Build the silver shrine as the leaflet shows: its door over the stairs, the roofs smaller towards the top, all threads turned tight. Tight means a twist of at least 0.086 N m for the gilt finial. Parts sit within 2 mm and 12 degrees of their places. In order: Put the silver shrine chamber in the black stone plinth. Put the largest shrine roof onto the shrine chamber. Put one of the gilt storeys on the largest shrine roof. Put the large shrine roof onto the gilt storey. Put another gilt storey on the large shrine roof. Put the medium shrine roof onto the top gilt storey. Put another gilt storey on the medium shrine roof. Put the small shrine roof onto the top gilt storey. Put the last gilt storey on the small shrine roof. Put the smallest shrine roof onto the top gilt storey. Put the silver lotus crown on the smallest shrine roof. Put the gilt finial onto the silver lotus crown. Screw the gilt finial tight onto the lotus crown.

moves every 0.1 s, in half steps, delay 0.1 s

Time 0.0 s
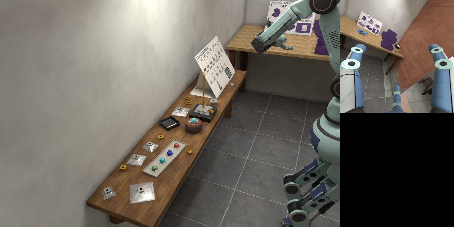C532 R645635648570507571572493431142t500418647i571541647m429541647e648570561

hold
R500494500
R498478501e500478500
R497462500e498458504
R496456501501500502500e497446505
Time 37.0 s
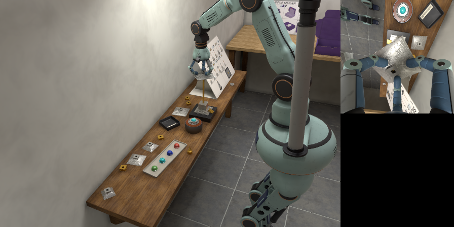C532 R531670616503600500430502571042t500471633i525514633m475515633e580564559

hold
hold
hold
R500500500t500498502i502501502m499501502
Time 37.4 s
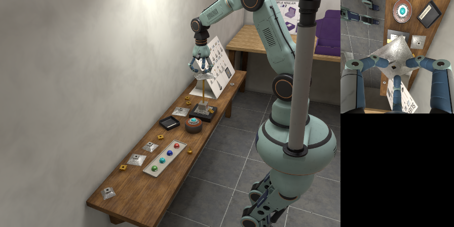C532 R531669616503600500430503571042t500471632i525514633m475515633e580564559

Rt500488509i512507510m489506510
Rt500468516i528516515m472516515
Rt500457513i537522512m463521512
Rt500461504i533519504m467519504
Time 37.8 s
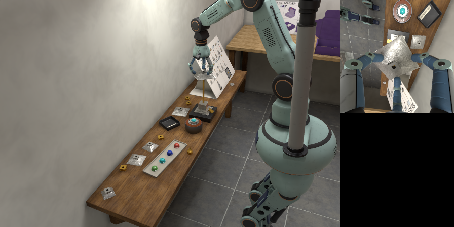C532 R531669615503600500430503571115t500434649i556533649m443533649e580564559

Rt500477498i521512498m479512498
hold
Ri504502499
Rt500499500
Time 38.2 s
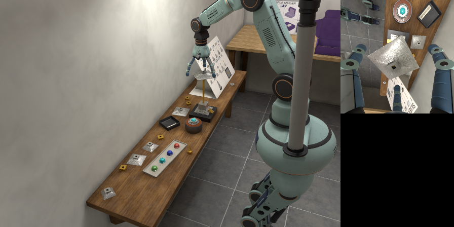C532 R531669615503600500430503571142t500418647i571541646m429541647e580564559

R492504497502500494500t500508500i495497500m504498500
R477512494506498482500t500506500i495497500
R469522492509498474500m504498500
R473530493510498475500t500502500i496498500m504498500
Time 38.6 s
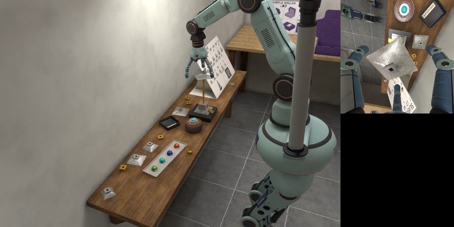C532 R527671614515599503430508571137t500425647i566538647m434538647e574567560

R484532495508498481500m504498500
R494528498t500502500i497498500m503498500
R498520499i497498501m503498501
R501508498500500500500t500505501i492495502m507496502
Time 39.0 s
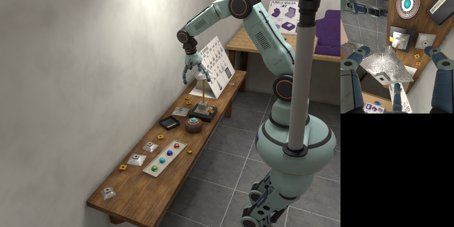C532 R525677614523597507430511570128t500427647i562536647m438536647e568571561

Rt500500501i498499500m502499500
Rt500504501i495497501m506497501
R502500501t500499499i504502499m496502499
Rm496502499
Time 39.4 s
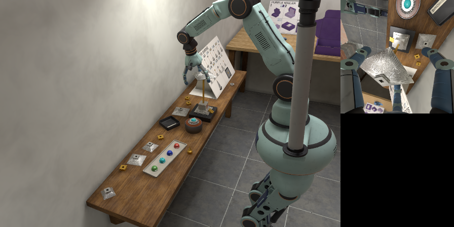C532 R526677614523597507430511570120t500430648i558533648m442534648e568571561

hold
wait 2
R502500501t500514500i491495500m509495500
hold
Ri491495500m509495500
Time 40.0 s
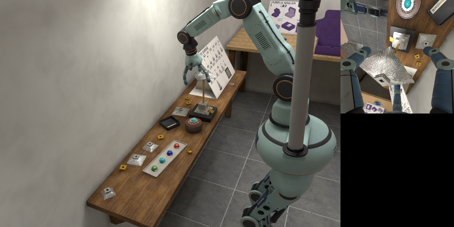C532 R526677614523597507430511570112t500437647i555532647m444533647e569571561

Rt500497500i501501500m500499500
Rt500500501i498499501m504496501
Rt500505501i493496501m509493501
Rt500508501i491495501
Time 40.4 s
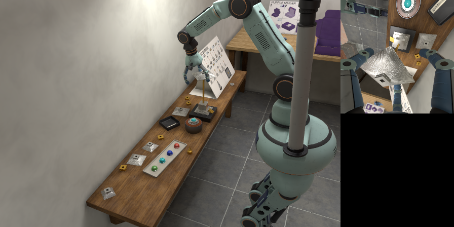C532 R526677614523597507430511570111t500435647i553531648m445532647e569571561

Rt500513500i490494499m511492500
Rt500513500i492496499m511491500
Rt500513500i495497499m511490500
Rt500511500m511489500
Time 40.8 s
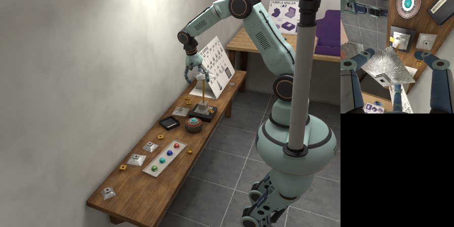C532 R526677614523597507430511570100t500437647i542524647m447533647e569571561

R498500503500508500500t500509500i501500500m509490500
R498498506500524500500t500508500i504502500m507491500
R499498509500534500500t500506500i506503500m504492500
R499498512500536500500t500504500i507504500m503493500
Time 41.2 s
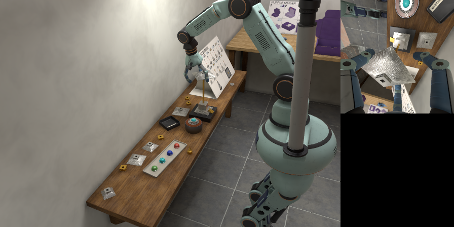C532 R526677615523597503441511580102t500437646i544525647m446533646e568572563

R500500510500536500500t500503501i506503500m502494501
R500500510500536500500t500504501i503502500m504493501
R502498511500536500500t500506501i499500500m505492501
R502500511500536500500m506492501
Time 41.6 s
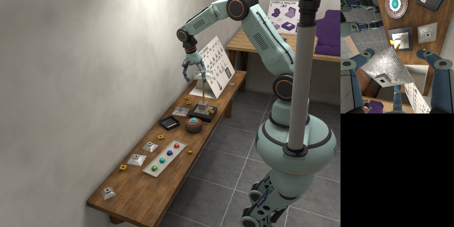C532 R526677617524597498462511592107t500437647i549528647m445533646e567575566

R502500511500536500500
R503500510500536500500
R503502507502528501500
R502508504500512500500
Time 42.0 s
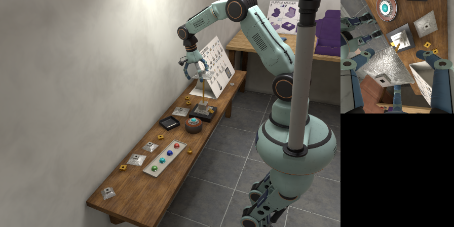C532 R526677619522597492489511599105t500437647i547528647m445532647e567576569

R500514500
R500520500500500500500
R500530500
R500540500
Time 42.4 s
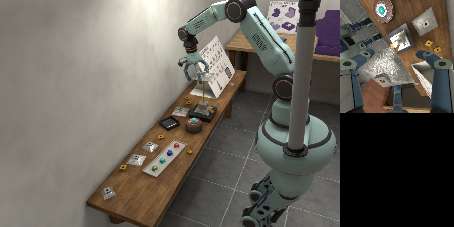C532 R527681619522597491492511599105t500437647i547528647m445532647e566578570

R500548500
R500554500
R499558502
R500560500
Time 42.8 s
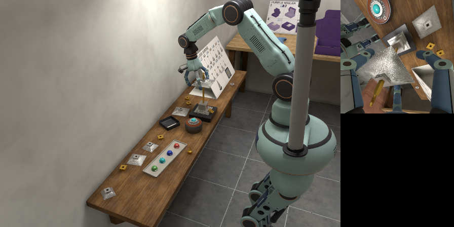C532 R526694619522597491492511599105t500437647i547528647m445532647e563583573

R502560501
R502560501
R499558502
R499558502
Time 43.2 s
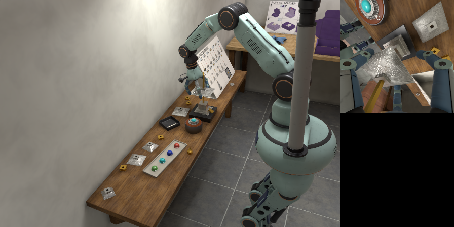C532 R527707619522597491492511599105t500436647i547528647m445532647e559590577

R500558500
R500556500
R500548500
R500538500
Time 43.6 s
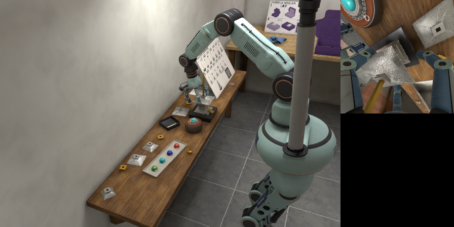C532 R526718619522597491492511599105t500436647i547528647m445532647e556597580

R502524501
hold
Rt501505500m503496500
hold
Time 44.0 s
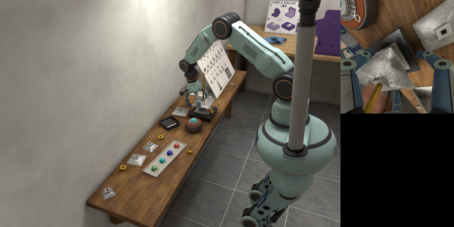C532 R527722619522597491492511599103t500437646i547528647m448529647e555599581

hold
R499500502t500503500m501498500
Rt500500501m500500501
Rt500498500i502501500m498501500
Rt500496500i504502500m496502500
Rt500490500i513507500m491506500
Rt500490500i513507500m491506500
Rt500496500m495504499
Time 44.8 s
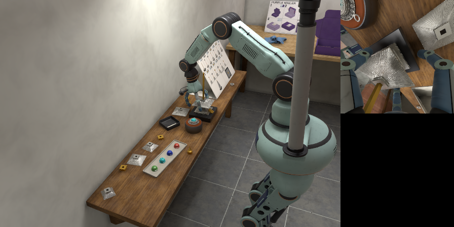C532 R526722619522597491492511599124t500426646i558533648m439534647e555599581

Rt500502500i504502499
hold
Rt500502500
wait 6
R498500499
hold
